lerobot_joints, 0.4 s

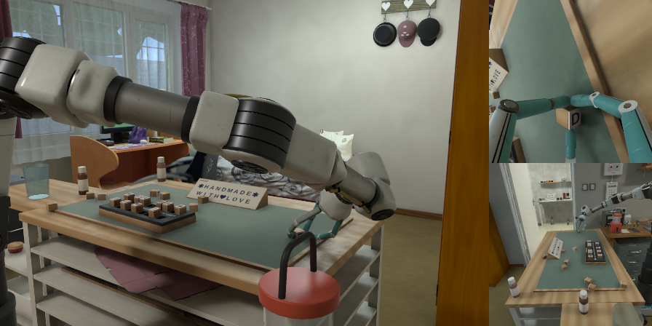R joints 58 69 -84 56 -33 61 -69, 612 -450 27, 37 63 -68, -73 -25 -63, 26, tips 0 -7 200, 6 3 199, -39 23 200. Torso joints 485. Base. Camera -362 -863 398, 84 52 -17, 53 -85 0
{"j1.pos": 58.5, "j2.pos": 68.8, "j3.pos": -84.3, "j4.pos": 56.3, "j5.pos": -32.7, "j6.pos": 60.6, "j7.pos": -69.5, "grip.pos": 15, "thumb_x.pos": 0.0, "thumb_y.pos": -6.7, "thumb_z.pos": 199.6, "index_x.pos": 5.9, "index_y.pos": 3.1, "index_z.pos": 199.2, "middle_x.pos": -38.9, "middle_y.pos": 22.8, "middle_z.pos": 199.7, "t1.pos": 485.1, "forward.pos": 0.0, "left.pos": 0.0, "turn_left.pos": 0.0}

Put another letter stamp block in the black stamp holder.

{"j1.pos": 58.5, "j2.pos": 68.8, "j3.pos": -84.3, "j4.pos": 56.3, "j5.pos": -32.7, "j6.pos": 60.6, "j7.pos": -69.5, "grip.pos": 13, "thumb_x.pos": 0.0, "thumb_y.pos": -6.1, "thumb_z.pos": 199.5, "index_x.pos": 5.5, "index_y.pos": 3.0, "index_z.pos": 198.9, "middle_x.pos": -35.4, "middle_y.pos": 20.7, "middle_z.pos": 200.8, "t1.pos": 485.1, "forward.pos": 0.0, "left.pos": 0.0, "turn_left.pos": 0.0}
